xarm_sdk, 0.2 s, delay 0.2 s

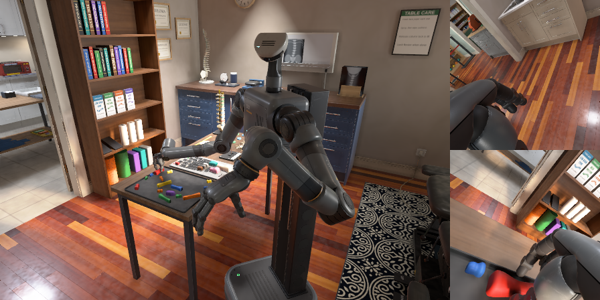R 501 -629 29, 3 -4 -100, 42 -91 5, 12, tips 17 26 123, 25 66 125, 6 44 74, -13 40 66. L 422 454 399, 0 0 -100, -100 0 0, 96, tips 17 13 122, 29 -106 123, 6 -107 125, -18 -107 121. Base. Camera 586 1006 833, -28 -87 -39, -95 31 -1
right.set_servo_cartesian([501.0, -628.8, 29.2, 177.2, -0.8, 24.9])
right.set_gripper_position(107)
right.move_thumb(17.0, 26.1, 123.3)
right.move_index(25.2, 65.9, 124.7)
right.move_middle(5.6, 43.6, 74.0)
right.move_ring(-13.1, 40.2, 65.8)
left.set_servo_cartesian([421.8, 454.5, 398.8, -180.0, 0.0, -89.8])
left.set_gripper_position(850)
left.move_thumb(16.9, 12.7, 122.0)
left.move_index(29.1, -106.0, 123.5)
left.move_middle(5.6, -106.9, 124.6)
left.move_ring(-18.0, -107.0, 121.0)
base.move(0.0, 0.0, 0.0)

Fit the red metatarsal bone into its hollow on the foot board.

right.set_servo_cartesian([501.0, -629.4, 28.1, 177.2, -0.8, 24.9])
right.set_gripper_position(55)
right.move_thumb(17.0, 30.4, 123.4)
right.move_index(25.3, 61.7, 124.8)
right.move_middle(5.6, 43.7, 75.2)
right.move_ring(-13.1, 40.3, 66.9)
left.set_servo_cartesian([421.8, 454.7, 398.7, -180.0, 0.0, -89.8])
base.move(-0.3, 0.0, 0.0)
